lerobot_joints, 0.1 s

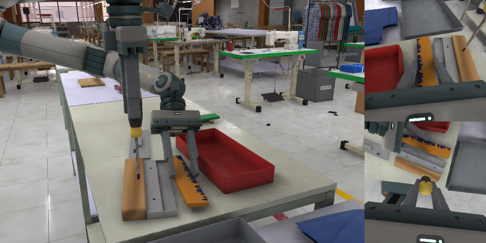R joints 110 62 -99 121 -77 93 -123, 493 -334 208, 0 0 -100, 3 -100 0, 31. L joints 73 -4 -89 62 -70 44 -41, 609 -317 35, -12 -76 -64, -99 7 10, 47. Torso joints 706. Base. Camera 384 -969 389, 31 90 -31, 94 -33 -2
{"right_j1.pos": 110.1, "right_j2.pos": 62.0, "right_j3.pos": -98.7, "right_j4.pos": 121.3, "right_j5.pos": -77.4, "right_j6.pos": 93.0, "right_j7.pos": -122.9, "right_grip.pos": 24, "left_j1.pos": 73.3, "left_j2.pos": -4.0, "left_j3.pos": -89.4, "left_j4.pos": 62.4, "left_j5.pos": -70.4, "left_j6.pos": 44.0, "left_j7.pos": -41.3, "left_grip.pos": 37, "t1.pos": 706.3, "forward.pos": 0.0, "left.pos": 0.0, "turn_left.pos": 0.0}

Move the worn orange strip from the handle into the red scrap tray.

{"right_j1.pos": 110.2, "right_j2.pos": 61.9, "right_j3.pos": -98.7, "right_j4.pos": 121.4, "right_j5.pos": -77.4, "right_j6.pos": 93.0, "right_j7.pos": -122.8, "right_grip.pos": 0, "left_j1.pos": 77.9, "left_j2.pos": -2.1, "left_j3.pos": -89.2, "left_j4.pos": 64.9, "left_j5.pos": -68.4, "left_j6.pos": 45.0, "left_j7.pos": -38.5, "left_grip.pos": 29, "t1.pos": 706.4, "forward.pos": 0.0, "left.pos": 0.0, "turn_left.pos": 0.0}
